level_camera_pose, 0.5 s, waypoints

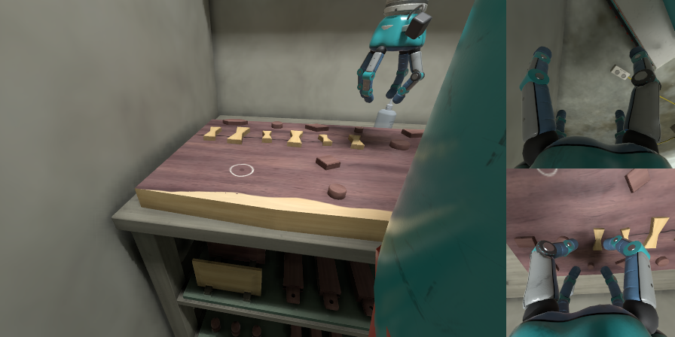R 254 79 430, 2 100 0, -48 1 87, 52, tips 0 -33 123, 33 0 123, 0 32 123, -32 0 123. L -205 658 -406, 0 100 0, 62 0 79, 126, tips 0 73 123, 73 0 123, 0 -73 123, -73 0 123. Base. Head -52 30. Camera 1036, 0 50 86, 100 0 0
R564520357502600500452501587052t500500500i500500500m500500500r500500500 L449664149500600500562500579126t500500500i500500500m500500500r500500500 B500500500 E500500

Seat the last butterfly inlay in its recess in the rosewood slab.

R563511355502600500452501588052m500501499 L449665149
